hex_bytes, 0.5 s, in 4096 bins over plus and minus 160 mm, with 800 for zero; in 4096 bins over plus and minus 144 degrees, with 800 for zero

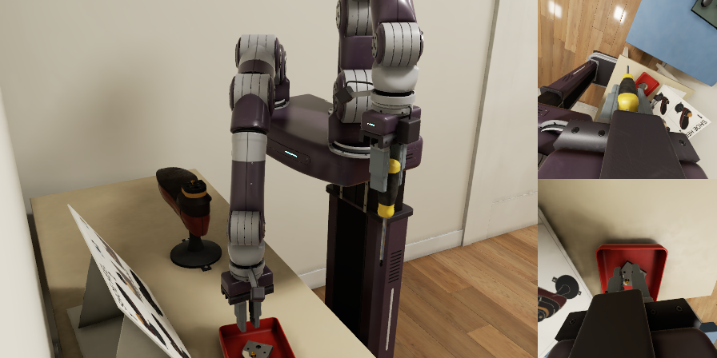R -48 731 941, -1 100 3, 90 -1 44, 19. L 194 376 857, 0 100 0, -77 0 -64, 29. Base. Camera 795, 0 40 92, 100 1 0

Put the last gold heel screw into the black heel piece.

79080F84E7FC7FB804CC97FC7FF7FE800800800FFF800800800
